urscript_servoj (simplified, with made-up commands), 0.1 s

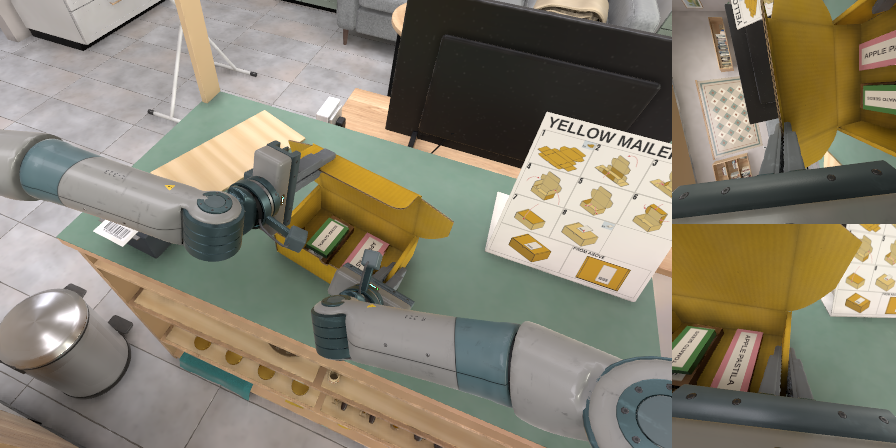R joints 108 9 -123 109 43 -76 121, 721 -11 844, 81 -7 -58, -8 -100 0, 9. L joints 106 43 -103 122 24 -71 3, 753 169 1028, 96 -8 -28, -28 2 -96, 2. Torso joints 542. Base. Camera 320 -72 1490, 55 27 -79, 49 -87 4
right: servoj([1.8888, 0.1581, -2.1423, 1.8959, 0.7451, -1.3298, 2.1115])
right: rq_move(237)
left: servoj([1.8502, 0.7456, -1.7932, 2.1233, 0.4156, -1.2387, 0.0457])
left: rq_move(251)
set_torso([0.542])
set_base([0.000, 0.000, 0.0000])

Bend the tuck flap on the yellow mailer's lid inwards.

right: servoj([1.8892, 0.1584, -2.1439, 1.8976, 0.7411, -1.3297, 2.1112])
right: rq_move(255)
left: servoj([1.8563, 0.7494, -1.7926, 2.1366, 0.4337, -1.2478, 0.0404])
left: rq_move(254)
set_base([0.000, 0.000, 0.0003])
